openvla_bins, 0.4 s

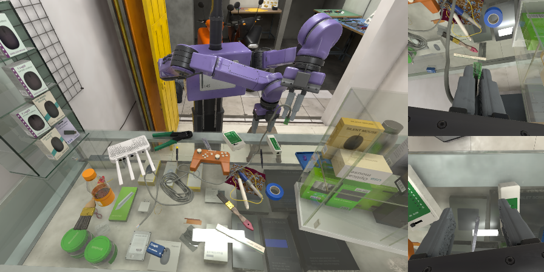R 254 -31 821, 0 74 68, 99 -9 10, 60. L 242 -60 531, -21 92 33, 87 33 -37, 10. Base. Camera 1608, -1 -74 -67

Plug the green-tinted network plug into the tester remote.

157 135 131 127 131 133 163 128 128 129 128 128 128 1 128 128 128
